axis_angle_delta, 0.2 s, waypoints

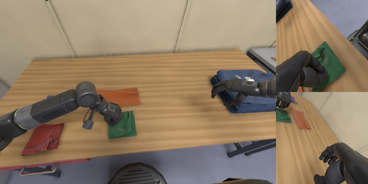R 349 -400 972, 14 12 -98, 75 64 18, 41, tips 14 19 124, 21 75 125, 4 75 126, -13 76 122, -28 78 109. L 341 93 852, 0 26 -96, 0 96 26, 0, tips 15 -43 124, 21 -52 126, 4 -50 125, -13 -51 122, -28 -53 109. Base. Head -6 49. Camera 84 -10 1389, 63 -7 -77, -10 -99 0

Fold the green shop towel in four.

right position: 0.0 0.0 0.0; gripper: 4.1; thumb: 0.0 0.0 0.0; index: 0.0 -0.1 0.0; middle: 0.0 0.0 0.0; ring: 0.0 -0.1 0.0; little: 0.0 -0.1 0.0
left position: 0.0 -0.4 -0.1; rotation: -1.00 0.10 0.00 1.9; thumb: 0.1 -0.2 -0.1; index: 0.0 0.3 -0.1; middle: 0.0 0.1 0.0; ring: 0.0 0.0 0.0; little: 0.0 0.0 0.0
base: 0.0 0.0 0.0
